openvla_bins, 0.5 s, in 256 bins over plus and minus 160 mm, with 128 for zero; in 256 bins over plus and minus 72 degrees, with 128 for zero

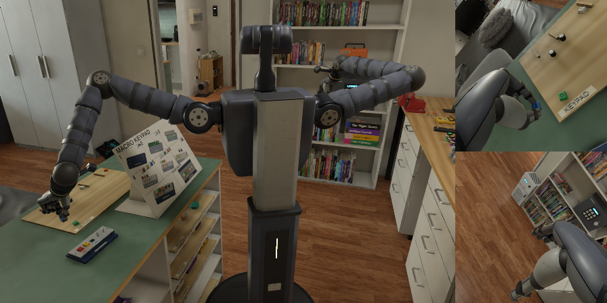R 466 -246 1559, 2 91 41, -14 -40 90, 96, tips 15 -12 123, 21 106 124, 4 106 125, -13 107 122, -28 104 102. L -559 219 1089, 1 91 40, 87 19 -46, 1, tips 15 -36 124, 16 -58 125, 7 -44 64, -10 -41 57, -21 -40 52. Base. Camera 714, -2 -91 -41

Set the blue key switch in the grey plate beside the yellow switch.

128 128 128 128 128 128 255 128 128 128 128 128 128 128 128 128 128 128 128 128 128 128 203 146 90 128 120 125 0 128 128 128 128 128 128 128 128 127 128 127 127 127 127 127 128 128 128
